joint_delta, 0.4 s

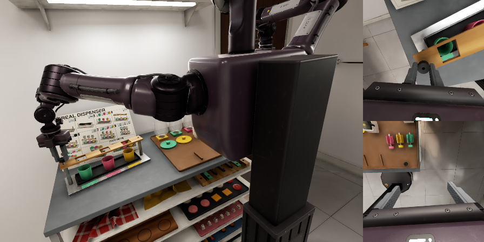R joints 7 144 -8 102 -78 53 97, 361 -468 1210, 0 0 -100, 7 -100 0, 110. L joints 110 55 -137 50 -73 28 -115, 515 580 954, 0 0 -100, -35 -94 0, 26. Torso joints 743. Base. Camera -353 398 1355, 84 -40 -36, -46 -89 -8

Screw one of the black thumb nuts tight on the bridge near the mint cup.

L490499501496508502501495 B500500500
